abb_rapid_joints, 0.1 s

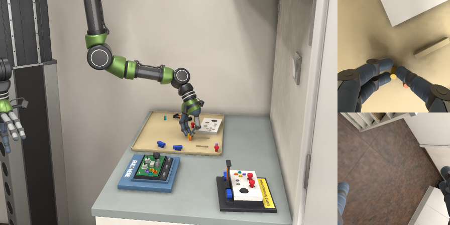R joints 0 -35 130 0 -99 0, 310 -221 1003, 58 0 -82, 82 0 58, 126, tips 0 -75 146, 12 74 147, -12 74 147. L joints 57 -3 81 34 -58 116, 328 522 858, -5 0 -100, 99 10 -5, 3, tips 0 11 145, 12 -10 147, -12 -10 147. Torso joints 823. Base. Camera 1600 -653 1534, -73 61 -32, 64 77 0
T_ROB_R: MoveAbsJ [-0.1,-35.4,129.8,-0.1,-99.1,0.4], vmax, fine, tool0;
T_ROB_R: g_MoveTo 126.1;
T_ROB_R: Set_thumb [0.0,-74.9,145.6];
T_ROB_R: Set_index [11.5,73.7,146.7];
T_ROB_R: Set_middle [-11.5,73.7,146.7];
T_ROB_L: MoveAbsJ [57.4,-2.5,81.2,33.8,-58.1,115.6], vmax, fine, tool0;
T_ROB_L: g_MoveTo 3.4;
T_ROB_L: Set_thumb [0.0,10.8,145.3];
T_ROB_L: Set_index [11.5,-9.5,146.5];
T_ROB_L: Set_middle [-11.5,-9.8,146.8];
Set_torso [823.2];
Set_base [0.0,0.0,0.0];

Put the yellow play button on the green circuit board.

T_ROB_R: Set_index [11.5,73.6,146.8];
T_ROB_R: Set_middle [-11.5,73.6,146.8];
T_ROB_L: g_MoveTo 0.0;
T_ROB_L: Set_thumb [0.0,6.6,143.1];
T_ROB_L: Set_index [11.5,-9.4,146.6];
T_ROB_L: Set_middle [-11.5,-1.7,143.3];
